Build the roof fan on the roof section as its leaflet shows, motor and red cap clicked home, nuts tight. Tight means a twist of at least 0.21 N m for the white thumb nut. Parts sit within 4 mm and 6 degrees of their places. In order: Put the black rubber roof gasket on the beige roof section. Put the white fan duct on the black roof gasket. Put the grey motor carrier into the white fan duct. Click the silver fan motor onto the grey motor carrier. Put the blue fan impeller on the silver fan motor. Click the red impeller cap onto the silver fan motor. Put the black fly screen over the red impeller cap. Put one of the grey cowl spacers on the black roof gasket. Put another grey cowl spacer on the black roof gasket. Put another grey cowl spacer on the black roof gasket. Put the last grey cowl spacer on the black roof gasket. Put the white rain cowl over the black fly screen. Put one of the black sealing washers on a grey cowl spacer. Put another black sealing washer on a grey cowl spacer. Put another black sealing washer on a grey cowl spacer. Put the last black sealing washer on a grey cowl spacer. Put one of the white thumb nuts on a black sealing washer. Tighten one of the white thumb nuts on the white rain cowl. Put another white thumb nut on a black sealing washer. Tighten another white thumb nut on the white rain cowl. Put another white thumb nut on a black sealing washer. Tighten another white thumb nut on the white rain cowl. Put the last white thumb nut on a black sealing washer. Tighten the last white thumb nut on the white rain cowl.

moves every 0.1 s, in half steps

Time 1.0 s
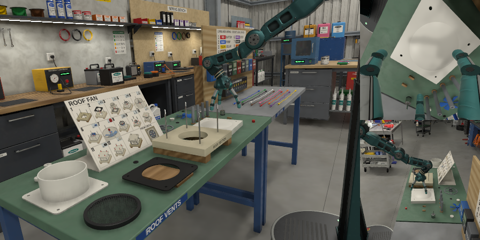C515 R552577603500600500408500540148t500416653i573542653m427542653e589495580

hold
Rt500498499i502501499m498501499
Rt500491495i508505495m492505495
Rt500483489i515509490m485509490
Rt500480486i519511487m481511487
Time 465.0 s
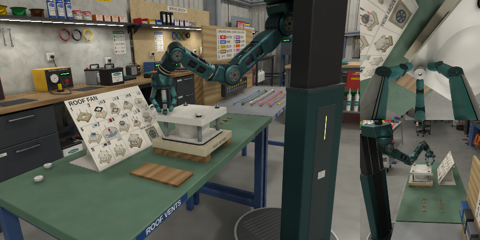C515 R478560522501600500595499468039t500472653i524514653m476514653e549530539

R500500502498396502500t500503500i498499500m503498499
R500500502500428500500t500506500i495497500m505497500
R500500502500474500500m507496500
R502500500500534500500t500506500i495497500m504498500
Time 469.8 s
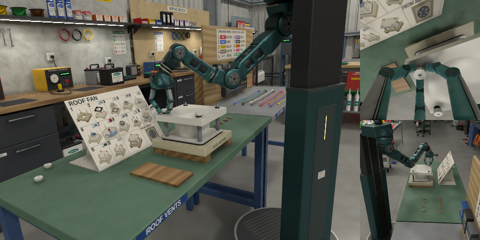C515 R478561522500600500600500508029t500479653i519511653m479512653e550534544

R502500500498576498500t500505500i495497500m501500500
R502500498500604500500t500507497i491495496m510494496
R500502500502610500500t500517491i480488488m521488488
R500500498500610500500t500524486i472484480m530483480
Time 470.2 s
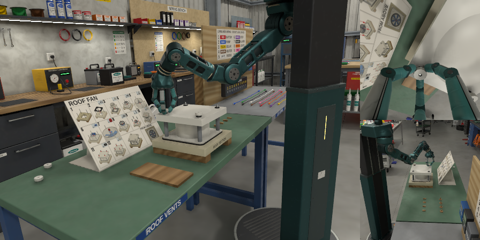C515 R478561522500600499578499437023t500481652i517510652m481511652e548529538

R500498498500610500500t500521488i474485482m527485483
R500498500502600500500t500521488i473485481m527484482
R498498498502586498500t500522487i472484480
R498496498500578498500t500519490i475486484m525486485
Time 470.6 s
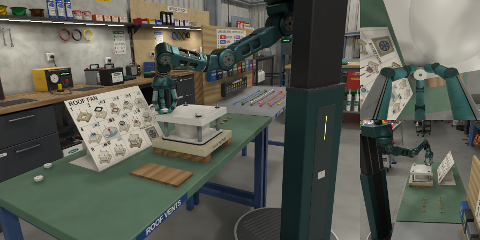C515 R478561522500600500518500402022t500481652i517510652m482510652e541513533

R498496500500554500500t500509496i489494494m511494495
R498496500500526500500t500500499i500500501m499500500
R498498500500488500500t500499500i501500500m499501500
R500498500500452500500t500499500i501500500m498501500
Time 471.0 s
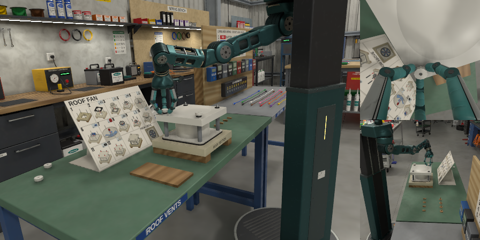C515 R478561522500600500512500401027t500479652i519511653m481511652e539506532

R502498500500436500500t500498500i500500499m498501500
R500500500500422500500t500496500i503502499m496502500
R500502500500404500500t500494500i504502499m495503500
R502502500500392500500i504502499m497502500
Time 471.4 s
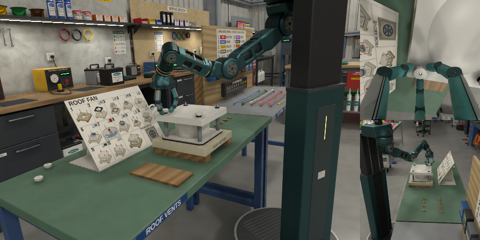C515 R478561521501600500569499428036t500474652i522513652m477513652e546523535

R502500502500390500500i502501500
R502500502500392500500
R502500502500392500500
R500500502500420502500
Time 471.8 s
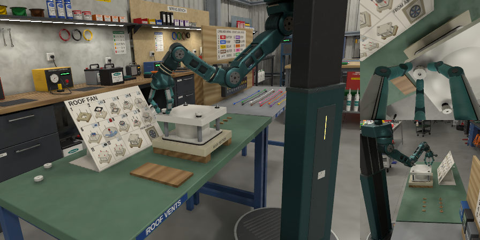C515 R478561522500600501600500500038t500472652i524514652m476514652e550533542

R498500502498464502500
hold
hold
hold
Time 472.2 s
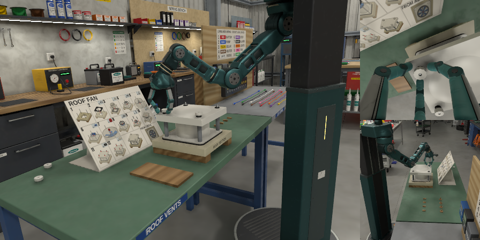C515 R478561522500600500600500509038t500472652i524514652m476514652e550534544

R502500500500496500500t500506500i496497500m504498500
R502500500500494500500t500510500i491495500m509495500
R500500500500496500500t500506498i492496497m508496497
R500500500500504500500t500501500i499500500m500500501
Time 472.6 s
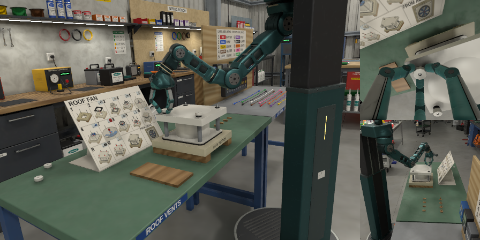C515 R478561522500600500599500511026t500479652i518510652m481511652e550534544

R500500500500530498500t500506498i494497497m507496497
R500500500500558498500t500517493i481489490m520488490
R500500500500572500500t500526486i469482479m531482478
R500500500500576500500t500528484i468481476m533481476
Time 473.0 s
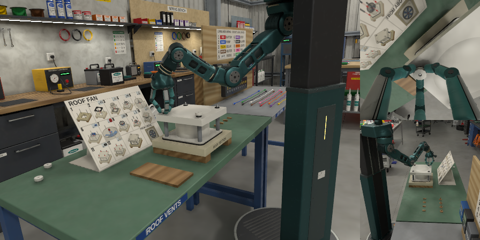C515 R478561522501600499595499469023t500481652i516509651m481511652e550532541

R500498500502576500500
R500498498502576500500t500525485i469482477m534480475
R500498498502576500500
R500498498500576500500
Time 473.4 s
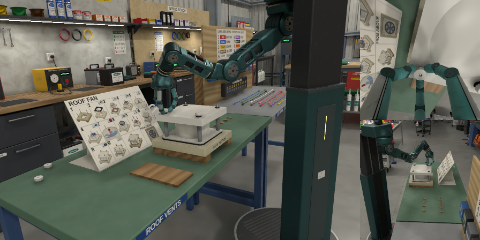C515 R478561522500600500563500423022t500482651i516510651m482511652e547525536

R500498498500576500500
R500498498500576500500
R498498498500574500500
R498498498500570500500
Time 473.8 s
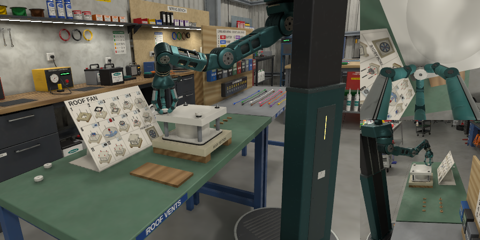C515 R478561522500600500515500401022t500482651i517510651m482510651e541512533

R498498500500550500500
R500498500i467482476m532482476
hold
hold
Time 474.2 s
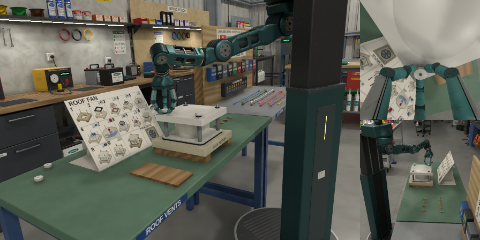C515 R478561522500600500501500400022t500482651i517510651m482510651e538504532

Rt500517491i477487486m523487486
Rt500504499i494497498m506497498
Rt500499500i501500500m499500500
Rt500499500m499501500
Rt500499499i501500499m499501499
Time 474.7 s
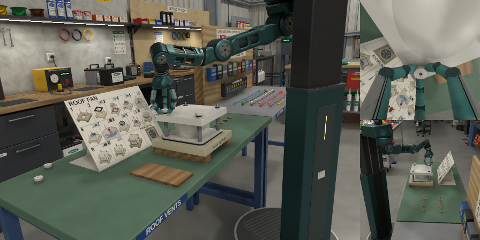C515 R478561522500600500500500400028t500479652i519511652m480511652e538504532

Rt500498499i501501499m498501499
R500500500t500493500i505503500m495503500
Ri506503500m494503500
Rt500494501i505503501m496502501
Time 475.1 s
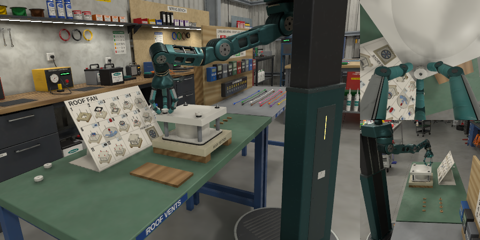C515 R478561522500600500499500400037t500473652i523513652m477514652e538503532

Ri502501501
hold
hold
R500492500500494500500
R500484500500486500500
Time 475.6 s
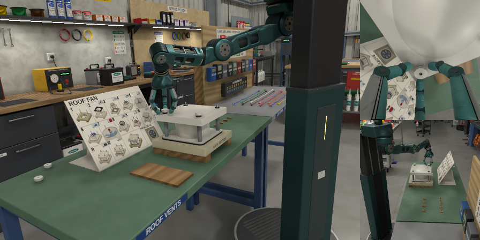C515 R478560522500600500501500400042t500471652i525515653m475515652e538504532

R502478500500478500500
R502470500500470500500
R502468502500468500500
R499470504500468500500t500499500i501501500m499501500
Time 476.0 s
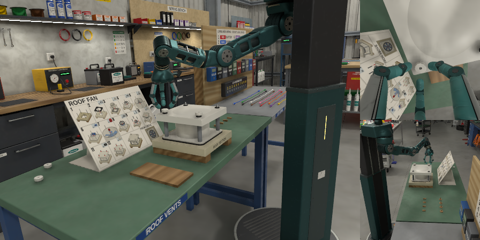C515 R478555522500600500518500402042t500471652i525515653m475515652e540510533

R499478508500472500500
R499486514500480500500
R496488532502492502500
R494488554501502504500
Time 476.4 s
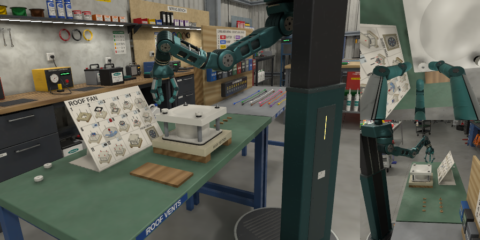C515 R478550524500600500536500407044t500470652i526515653m474515652e541515535

R494494578501506504500
R495498595501508504500
R498498601501508504500
R501498604501508506500
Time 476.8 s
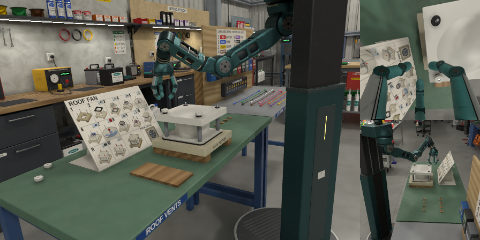C515 R477549545496600501531502405044t500470652i526515653m474515652e541522545

R508498603503508507500
R512500602503508507500
R516500601503508505500
R520498601503508505500
